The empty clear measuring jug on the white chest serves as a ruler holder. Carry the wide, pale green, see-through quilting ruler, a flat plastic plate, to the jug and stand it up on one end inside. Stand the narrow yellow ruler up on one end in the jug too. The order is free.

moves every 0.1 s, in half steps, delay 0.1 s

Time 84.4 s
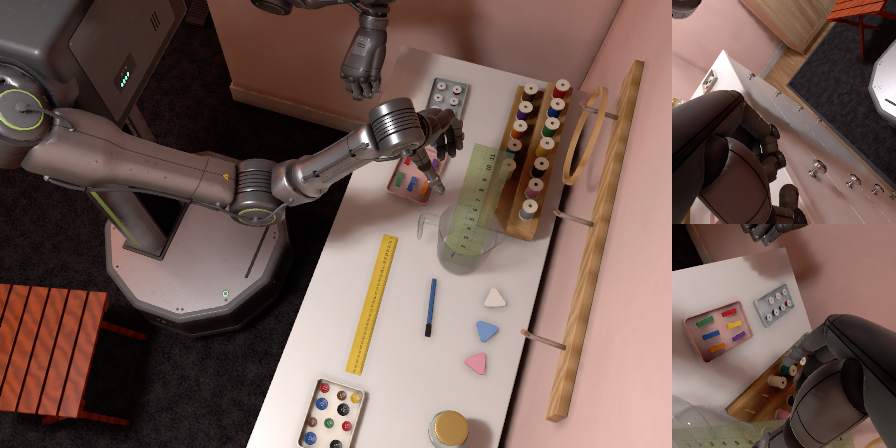C567 R534782402543586474509525596069t518498649i520617650m506555612r487557618l472561618e448778388 L500826475517598489551501586000t520473628i524461594m507448588r488452579l474454571e447811541

Rt500492498m501498489r501496477l501493467
Rm500500494
Rm500500497r500500497l501500498
Rt500504501i500499500r500500495l500501496
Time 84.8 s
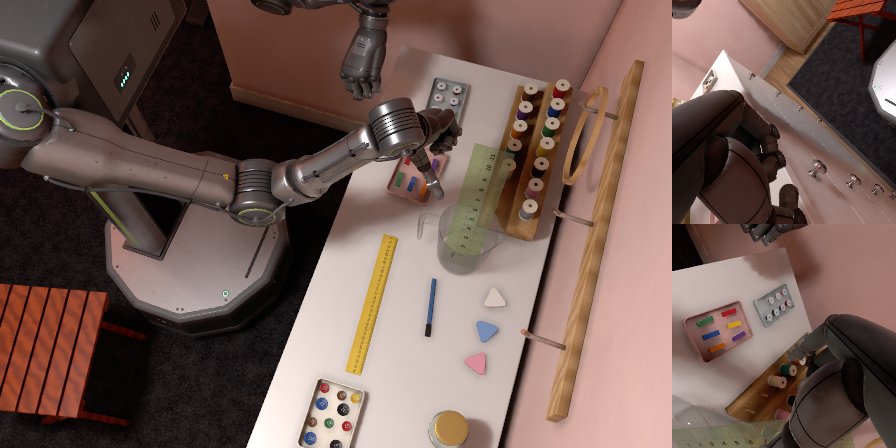C567 R534782402543586474509525596082t518487647i518623648m507551591r488547584l475545575e448778388 L500826475517598489551501586000t520473628i524461594m507448588r488452579l474454571e447811541

R496498495502504499500t500509501i500496501
R491498489506512499500t500512501i500493501m500500499l500501498
R487500480512522497500t500512500i500493499
R482502473516530497500t500511500i500494499
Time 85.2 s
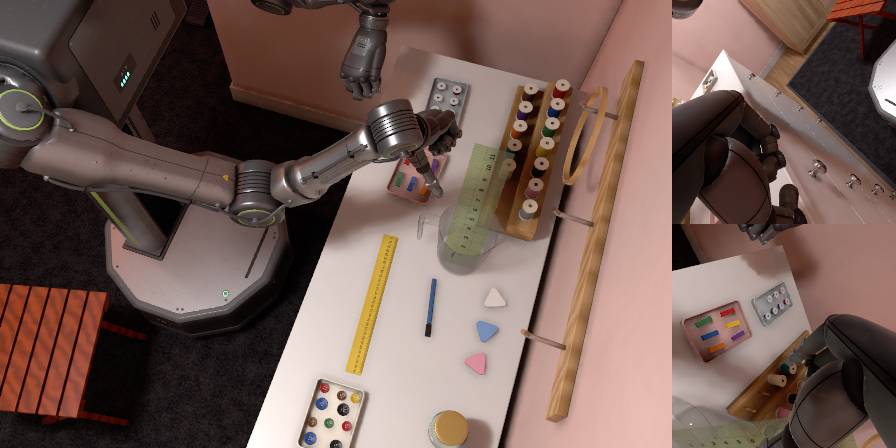C567 R534782401543587474513523596067t518498648i518613651m507552589r488547579l474546571e447779387 L500826475517598489551501586000t520473628i524461594m507448588r488452579l474454571e447811541

R479504468521534498500t500510500
R479504466522538499500t500509498i499495499
R477506462522540501500t500510492i500493500
R478508459523540503500t500512484i499490496
